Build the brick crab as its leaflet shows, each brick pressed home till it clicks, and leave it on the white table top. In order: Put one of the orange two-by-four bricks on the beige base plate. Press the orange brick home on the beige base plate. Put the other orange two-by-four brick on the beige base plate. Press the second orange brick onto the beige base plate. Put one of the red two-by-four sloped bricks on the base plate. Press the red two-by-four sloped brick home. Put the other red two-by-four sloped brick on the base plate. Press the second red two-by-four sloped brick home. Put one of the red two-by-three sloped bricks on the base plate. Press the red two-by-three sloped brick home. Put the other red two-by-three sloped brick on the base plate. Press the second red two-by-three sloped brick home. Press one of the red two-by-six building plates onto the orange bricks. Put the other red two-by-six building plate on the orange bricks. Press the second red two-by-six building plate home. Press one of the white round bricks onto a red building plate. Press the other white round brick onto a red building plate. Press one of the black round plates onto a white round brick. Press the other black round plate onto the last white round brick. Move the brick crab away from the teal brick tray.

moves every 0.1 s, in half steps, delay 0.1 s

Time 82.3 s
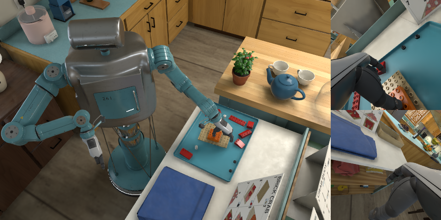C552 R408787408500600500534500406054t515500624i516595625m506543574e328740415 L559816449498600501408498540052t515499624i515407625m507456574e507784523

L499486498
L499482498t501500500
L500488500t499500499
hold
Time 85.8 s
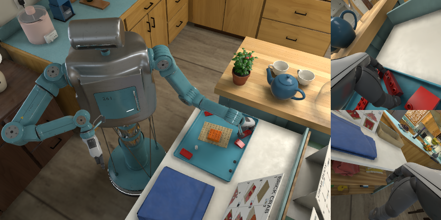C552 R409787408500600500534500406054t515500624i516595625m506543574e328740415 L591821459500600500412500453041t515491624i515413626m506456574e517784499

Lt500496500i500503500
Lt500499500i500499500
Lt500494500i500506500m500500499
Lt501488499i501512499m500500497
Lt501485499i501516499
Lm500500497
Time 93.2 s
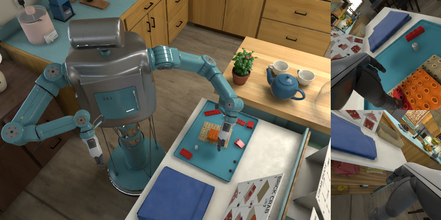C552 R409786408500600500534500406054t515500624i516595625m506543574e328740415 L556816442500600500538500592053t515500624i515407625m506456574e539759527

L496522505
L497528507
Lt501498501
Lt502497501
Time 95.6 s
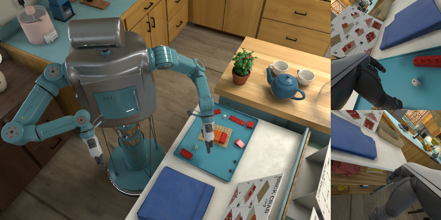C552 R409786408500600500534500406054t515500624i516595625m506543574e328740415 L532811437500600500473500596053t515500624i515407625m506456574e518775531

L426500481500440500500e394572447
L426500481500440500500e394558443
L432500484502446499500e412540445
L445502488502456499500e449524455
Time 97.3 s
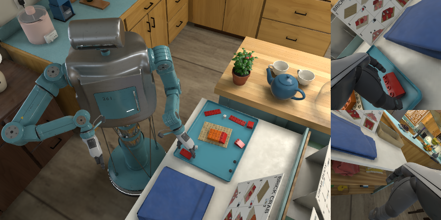C552 R409787408500600500534500406054t515500624i516595625m506543574e328740415 L510820432500600500423500563053t515500624i515407625m506456574e495788519

hold
hold
Lt500496500i500503500
Lt500494500i500505500
Lt500494500i500505500
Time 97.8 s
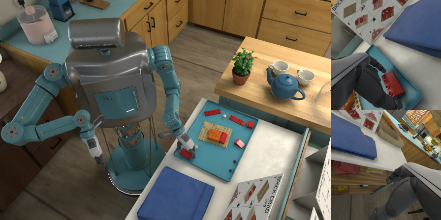C552 R409787408500600500534500406054t515500624i516595625m506543574e328740415 L510821432500600500423500563049t515497624i515409625m506456574e495788519

Lt500494500i500505500
Lt500494500i500506500
Lt500495500i500506500
Lt500500501i500501500
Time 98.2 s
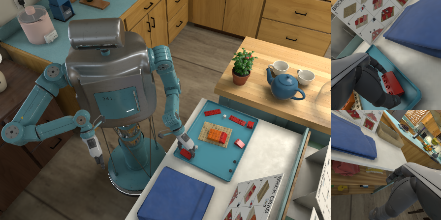C552 R409787408500600500534500406054t515500624i516595625m506543574e328740415 L510821432500600500423500563040t515491624i515415625m506456574e495788519

Lt501494500i501506500
Lt501488500i501512500m500500497
Lt501483498i501516499
Lm500500497
Lt500483498i501516498m500500497
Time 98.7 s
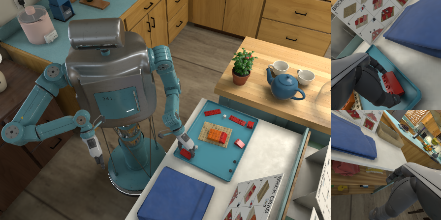C552 R409787408500600500534500406054t515500624i516595625m506543574e328740415 L510821432500600500423500563038t515490624i515416625m506456571e495788519

Lm500500497
Lm500500497
hold
L500496500t502484499m500500497
L500482500
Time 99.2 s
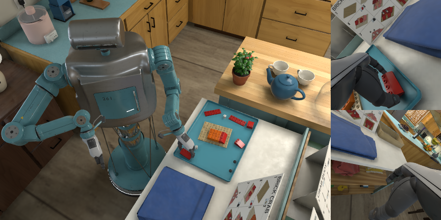C552 R409787408500600500534500406054t515500624i516595625m506543574e328740415 L510821432500600500423500563038t515489624i515417625m506456567e495788519

L501468502500504500500
L513466515500518500500t501483498i502516499m500499497
L531474530500534500500
L547484535500550500500e596444570
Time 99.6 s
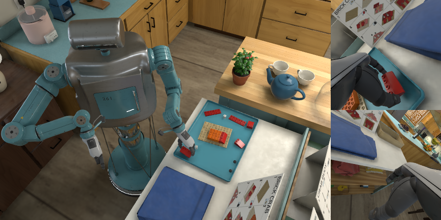C552 R408787407500600500534500406054t515500624i516595625m506543574e328740415 L512815434500600500429500570039t516490624i515417625m506456564e501785523

L554490538500558500500
L549490549500562500500
L541490559500562500500
L540490560501562502500
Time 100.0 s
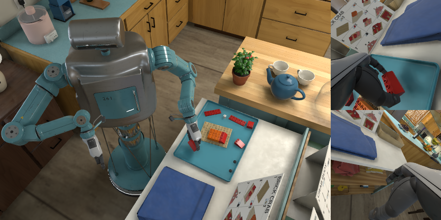C552 R409787408500600500534500406054t515500624i516595625m506543574e328740415 L522812443501600500464500593038t516489624i516416625m506455563e523765541

L544492555501562502500
L546492551501562502500e560378529
L547490550501560502500e533412519
L544490545498554501500e512448514
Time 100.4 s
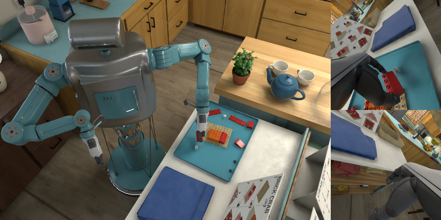C552 R409787408500600500534500406054t515500624i516595625m506543574e328740415 L532810455500600501509499600038t516489624i516416625m506455563e536740548

L538494537498546501500e499484508
L523506526500532500500e492510503
L509514513500518500500e493518500
L503512505
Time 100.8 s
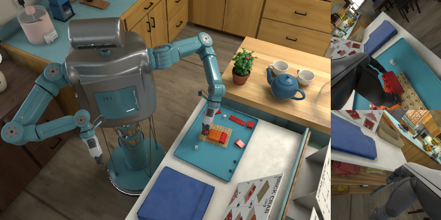C552 R409787408500600500534500406054t515500624i516595625m506543574e328740415 L538810462500600500537500593038t516489624i516416625m506455563e535739549

hold
L498502501
hold
hold
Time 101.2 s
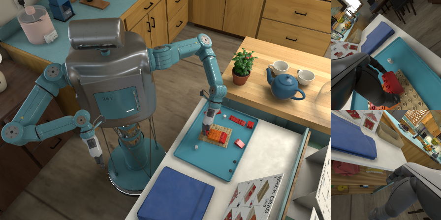C552 R409786408500600500534500406054t515500624i516595625m506543574e328740415 L539811462500600500539500592038t516489624i516416625m506455563e535740549

hold
L500514500e490520500
L501526502498500501500e482536498
L503528500e482538495
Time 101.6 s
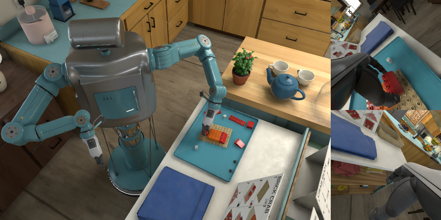C552 R409786408500600500534500406054t515500624i516595625m506543574e328740415 L539814462500600500538500592038t516489624i516416625m506455563e533744549

L504524499e487530495
L503518498e489524495
L500510500e490518497
L498506501e494510499
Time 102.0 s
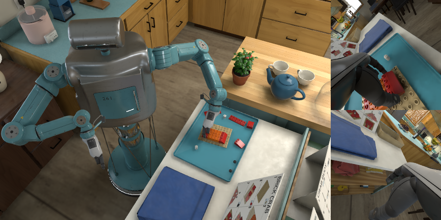C552 R409787408500600500534500406054t515500624i516595625m506543574e328740415 L539818462500600499539501592038t516489624i516416625m506455563e530749548

Le497504500
hold
hold
L500506500t501481498i501520498
L501512502t502474496i502526496
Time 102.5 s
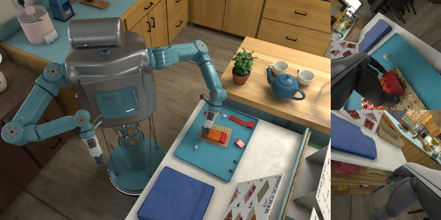C552 R409786408500600500534500406054t515500624i516595625m506543574e328740415 L539818462500600499538501592038t515489624i515416625m506455563e530749548

L500516503t502473496i502527496
L500520503
hold
hold
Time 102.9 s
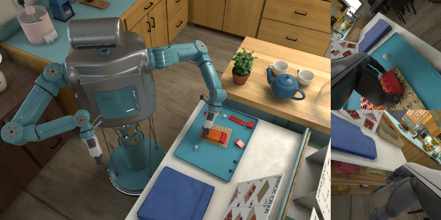C552 R408787408501600500534500406054t515500624i516595625m506543574e328740415 L539819462500600499539501592038t515489624i515417625m506455563e530750548

hold
L500510503t501486499i501514499
L501506502t501500500i500501500
L501502502t500501500i500499500
L500498500t500502500i500499500
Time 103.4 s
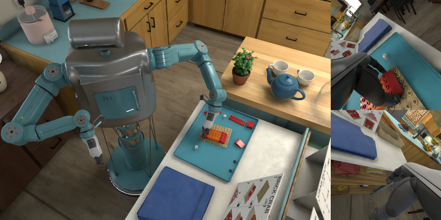C552 R408787408500600500534500406054t515500624i516595625m506543574e328740415 L539819462500600499539501592041t515490624i515415625m506455563e530750548

L500496500t500502500i500499500
L500492500t500502500i500498500
L500480497t500508500i500492500m500501504e494506502
L498472494m500502507e487514502
